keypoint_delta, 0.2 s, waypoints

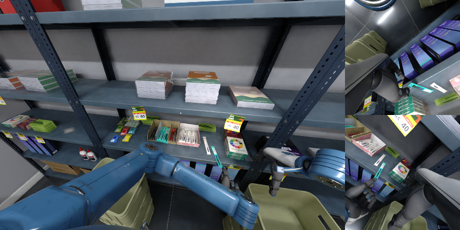R 433 539 298, 0 100 0, 18 0 98, 136, tips 21 -16 175, 30 149 177, 6 149 178, -18 150 173, -40 147 146. L 308 688 381, 24 12 96, -4 -99 13, 19, tips 21 -38 177, 22 -95 178, 9 -62 105, -14 -57 94, -30 -55 85. Camera 696, 0 56 83, 100 0 0

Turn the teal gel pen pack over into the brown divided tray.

R500499500501501500501500500t500500500i500500500m500500500r500500500 L496503524508500498503491501t500500500i500501500m500500500r500500500l500500500
